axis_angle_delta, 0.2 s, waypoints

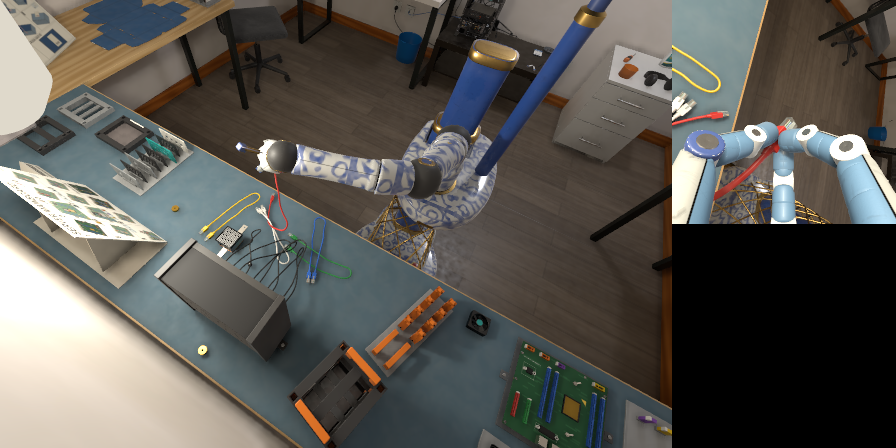R 377 -481 244, -46 -54 -71, -89 29 35, 5, tips 0 -14 145, 3 2 141, -12 6 145. Base. Camera 905 -47 953, -49 -18 -85, -44 89 7

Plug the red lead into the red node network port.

position: 0.5 0.0 1.7; rotation: 0.00 -0.01 1.00 3.1; gripper: 0.0; thumb: 0.0 1.0 -0.5; index: -0.3 -0.2 -0.2; middle: 1.1 -1.2 -0.8
base: 0.0 0.0 0.0
